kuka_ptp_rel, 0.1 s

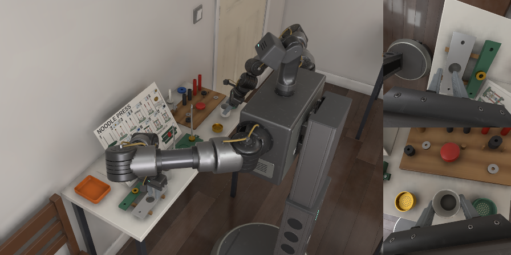R joints 83 70 -120 123 -29 -31 -78, 446 -365 49, 44 19 -88, 39 -92 0, 56. L joints 96 45 -123 121 -63 -10 75, 417 310 70, 0 0 -100, 100 4 0, 24. Torso joints 743. Base. Camera -260 1092 1322, 40 -64 -66, -85 -53 -1

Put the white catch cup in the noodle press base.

R: PTP_REL {A1 1.15, A2 -2.03, A3 -0.47, A4 1.52, A5 -1.58, A6 -1.95, A7 3.96}
R: GRIP(44.0)
L: PTP_REL {A1 0.05, A2 0.00, A3 0.01, A4 -0.07, A5 -0.02, A6 0.12, A7 -0.05}
